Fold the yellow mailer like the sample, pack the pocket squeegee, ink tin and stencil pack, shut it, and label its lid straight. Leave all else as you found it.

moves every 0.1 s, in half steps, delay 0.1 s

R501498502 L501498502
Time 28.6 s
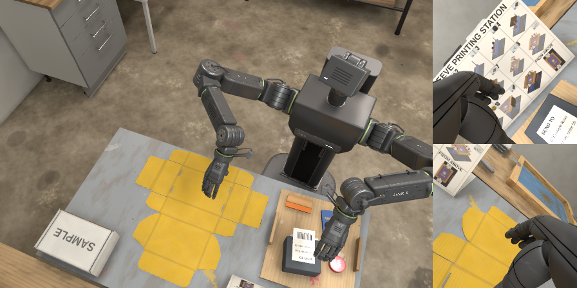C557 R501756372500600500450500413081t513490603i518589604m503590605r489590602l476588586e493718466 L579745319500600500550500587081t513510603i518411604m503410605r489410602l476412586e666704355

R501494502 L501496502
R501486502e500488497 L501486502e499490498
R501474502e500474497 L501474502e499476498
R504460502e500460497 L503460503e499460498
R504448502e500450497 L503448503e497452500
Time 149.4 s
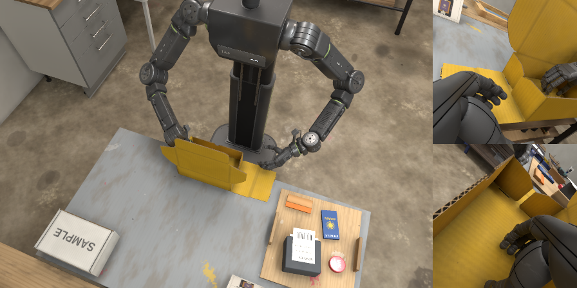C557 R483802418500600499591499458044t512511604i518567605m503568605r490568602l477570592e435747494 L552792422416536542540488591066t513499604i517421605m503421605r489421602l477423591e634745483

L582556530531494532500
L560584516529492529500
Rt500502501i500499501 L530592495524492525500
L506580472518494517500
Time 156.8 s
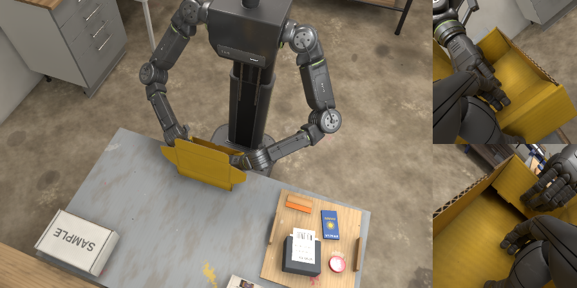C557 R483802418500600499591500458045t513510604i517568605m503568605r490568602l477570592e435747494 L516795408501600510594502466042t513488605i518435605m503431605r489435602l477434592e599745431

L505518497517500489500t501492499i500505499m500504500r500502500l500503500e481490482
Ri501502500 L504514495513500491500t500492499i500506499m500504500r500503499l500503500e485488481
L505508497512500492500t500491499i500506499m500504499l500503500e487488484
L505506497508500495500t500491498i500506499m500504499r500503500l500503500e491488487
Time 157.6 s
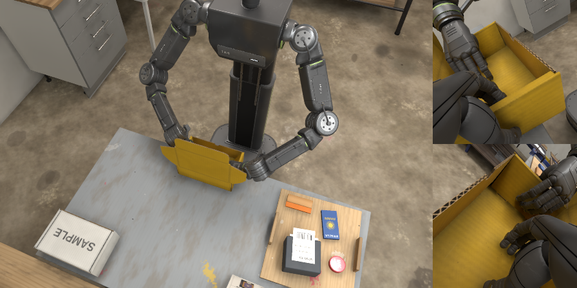C557 R483802418499600499591500458045t513510605i518568605m503567605r490568602l477570592e434747494 L519798407509597523594500466024t513477603i518443605m503440604r490439602l477441592e596741426

Rt499501499 L504498499t500488497i500509498m500504499l500503500
Ri500501500 L506498498t500487497i500511498m500505499r500502500
Rt499501499i499500500 Lt500485496i499512497m500506499r500503499
L503498498t501484495i499513496m500507498r500504499
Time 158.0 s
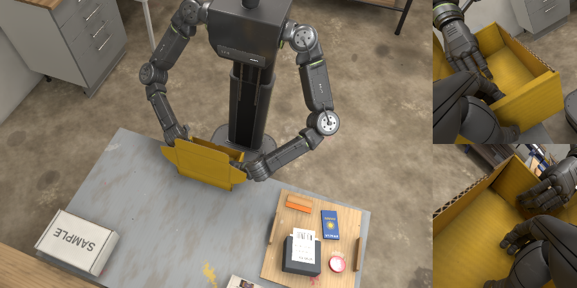C557 R482802418500600499591499458045t513511604i518569606m503568605r490568602l477570592e434747494 L519798407509597523594500466020t513475603i518443605m503441605r490440602l476443592e597740425

Rt499502500i500499500m501499501 L503498498t501483494i500515495m501508498
Ri500499500 Lt501481493i500516495l501502500
Lt501480493m501508497
Rm501498501
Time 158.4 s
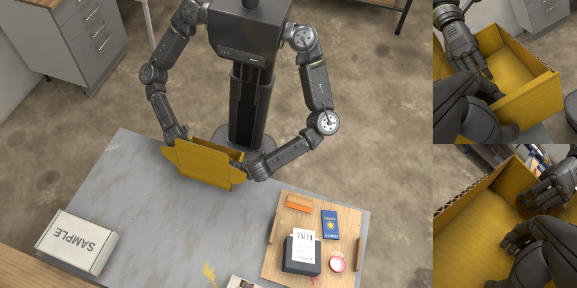C557 R482802418500600499591499458045t513511604i518569605m503568605r490568602l477570592e434747494 L519798407509597523594500466019t513474603i518444605m504442605r489441602l477443592e597740425

Ri499498500 Lt502478492i499517494m500509497r500504499l500502499
Rt499502501 Lt502477491i499518494m500509497l500503499
Ri499498500 Lt502477490i499518494m500509497r501504499
Ri499498500 Lt502476489i499518493m500509497
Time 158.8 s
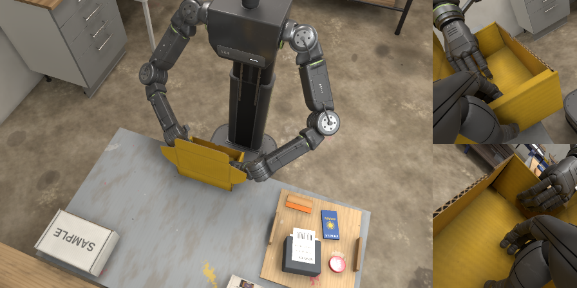C557 R483802418500600499591500458045t513510604i518568605m503568605r490568602l477570592e434747494 L520798407509597523594500466014t513472603i517447605m504445604r489444601l477445591e597740425

hold
Rt498503500i499498500 Lt502475489i500517494m500507498r500501500
Lt503475489i500517494m500506498
Rm501500501 Lt503475488i500515494m500505499r500501500
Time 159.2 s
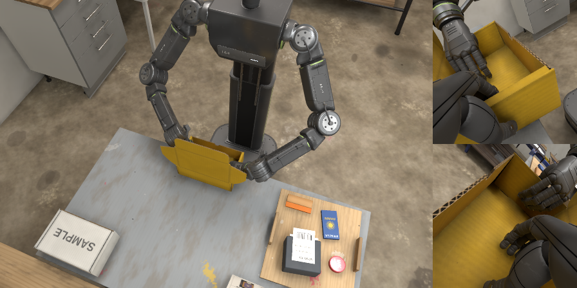C557 R483802418499600499591500458045t513510605i518568605m503567605r490568602l477570592e434747494 L521798407509597523594500466005t513468602i517452604m503451603r490446601l477446591e598740425

Lt503473486i500517492m500506498r500502500l500501500
Lt504471485i500518492m501507498
Rt499504499 Lt504470484i501519491m501507497r500502500
Rm500501500 Lt505469483i502520491m501507497r500502500l500501500
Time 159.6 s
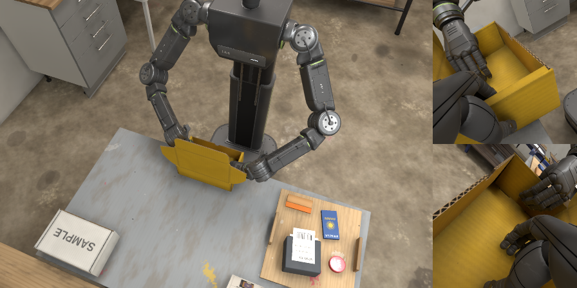C557 R483802418499600499591500458045t512510605i517568605m504567605r490568602l477570592e434747494 L521798407509597523594500466004t512468603i515452604m503451604r490448601l477447591e598740425

Lt504468481m500508496
Rt499504500m500502501 Lr500502500
Rt500503500i500498501 Lt505467480i500521489r500502500l500501500
Lt505466479m500508496r500502500
Lt505465478i500522488m501509496r500503499
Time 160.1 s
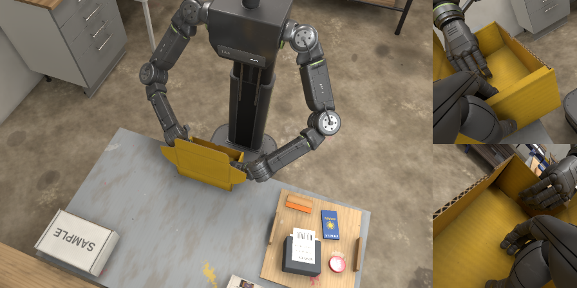C557 R483802418500600499591500458043t512512604i517568605m504567605r490568602l477570592e434747494 L520798407509597523594500466004t512468603i517453605m503452604r490450601l477448591e598740425

Rm500502501 Lt506464477r500503499l500501500
Lt506463476i499523488r500503499
Rt501502500i501498500
Rm500503501 L496504501503500498500
Rt501501501 L496510501509500496500
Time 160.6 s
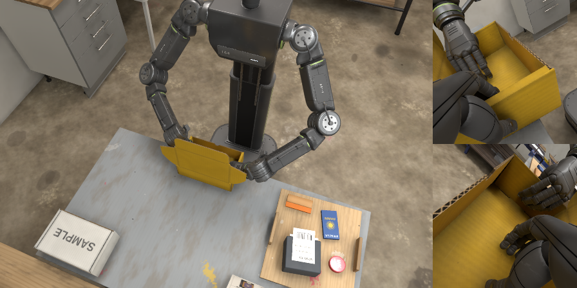C557 R483802418500600499591499458043t512512604i517568606m504567605r490568602l477570592e434747494 L520798407509597523594500466003t513468603i518453605m504452604r490451601l477449591e597740425

Rm499503501 L496516501514500496500e476496489
L496520501516500495500e472494487
Rt501500500 L496520501511500495500
Lt506462474i498522488r500503499l500501500
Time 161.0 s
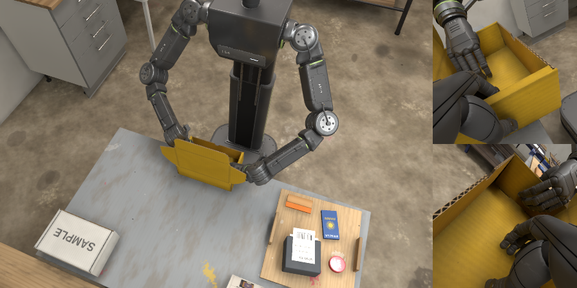C557 R483802419499600499591500458042t512513605i517568605m503567605r490568602l477570592e435747494 L520798406511595530594500466003t514468603i518453605m504452603r490451601l477449591e594739423

L498518504
Rt502499500
Rm499504501
L498518504502500499500
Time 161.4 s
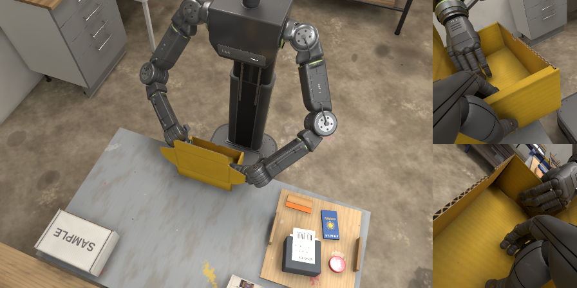C557 R483802419500600499591500458043t512512604i517568605m503567605r490568602l477570592e435747494 L520798406511594532594500466003t514468603i518453605m504452603r490451601l477450591e593739423

Rt503499500
Ll500501500
hold
Ri501497500 L498520504
Rt502498501m500504501 L498524504l500501500
L498526504
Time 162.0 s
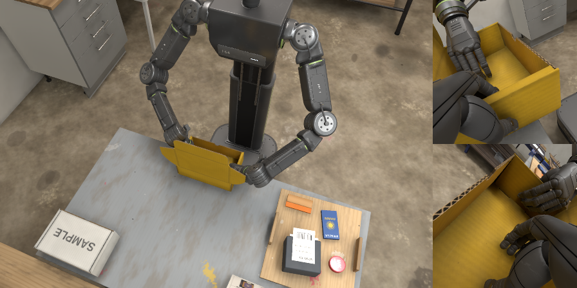C557 R483802419500600499591500458043t513512604i517568605m503567605r490568602l477570592e435747494 L520798406511594532594500466003t514468603i518453605m504452603r490451601l477450591e593739423

Rm500505501 L498526504
Rt502498500
hold
hold
R495494503t502497500 L498520504501500497500
